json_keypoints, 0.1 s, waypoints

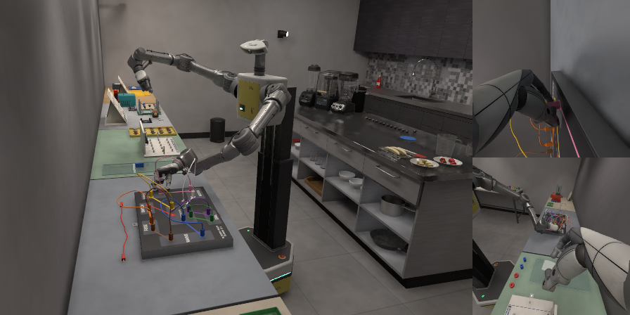R 554 -431 422, -41 19 -89, 42 91 1, 14, tips 16 29 122, 18 73 123, 7 47 80, -11 44 71. L 755 199 52, 45 67 -59, -87 48 -12, 0, tips 18 -39 121, 19 -62 123, 7 -49 68, -11 -47 60. Base. Camera 1322 1700 759, -52 -79 -32, -84 54 4
{"right": {"points": [602.5, -454.0, 529.3, 546.4, -446.3, 422.1, 560.9, -415.1, 422.3], "thumb": [16.1, 29.1, 122.2], "index": [17.5, 72.8, 123.5], "middle": [6.6, 46.6, 80.3], "ring": [-11.0, 43.5, 71.4]}, "left": {"points": [700.8, 119.3, 122.8, 746.5, 204.4, 50.9, 764.2, 194.5, 53.3], "thumb": [17.8, -38.7, 121.1], "index": [19.0, -61.7, 122.9], "middle": [6.8, -49.1, 67.9], "ring": [-10.7, -46.6, 59.6]}, "base": [0.0, 0.0, 0.000]}

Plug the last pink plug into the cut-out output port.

{"right": {"points": [603.0, -454.1, 528.7, 546.8, -446.3, 421.6, 561.2, -415.2, 421.7], "thumb": [16.0, 28.7, 122.2], "index": [17.0, 72.8, 123.4], "middle": [6.7, 47.0, 79.6], "ring": [-11.1, 43.2, 70.9]}, "left": {"points": [701.8, 119.0, 122.4, 746.2, 204.5, 50.0, 764.2, 194.5, 52.2], "thumb": [19.3, -58.2, 112.6], "index": [23.0, -42.2, 110.9], "middle": [6.8, -49.1, 66.4], "ring": [-10.8, -47.0, 59.3]}, "base": [-0.8, 0.2, -0.001]}
